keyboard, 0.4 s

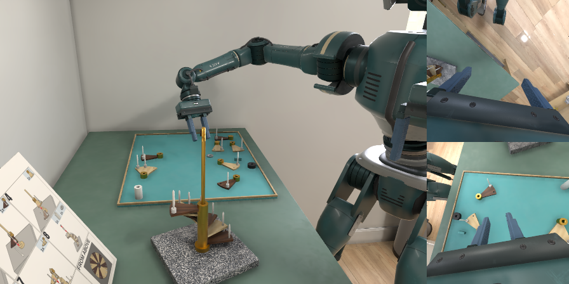R -33 375 993, 27 82 -50, -88 0 -48, 36. L 352 212 452, 0 100 0, 63 0 -78, 110. Base. Camera 504, 1 37 93, 100 -2 0

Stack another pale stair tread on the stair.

R> d15 f23 w76 k5 q13 l3
